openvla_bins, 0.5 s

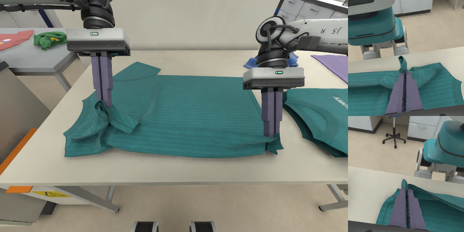R 258 45 358, 1 100 3, -100 1 -1, 4. L -175 -35 343, 1 99 12, -100 1 -1, 4. Base. Head 0 49. Camera 1180, 0 -66 -75

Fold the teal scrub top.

128 122 141 128 128 128 2 127 115 170 144 127 128 1 128 128 128 128 128
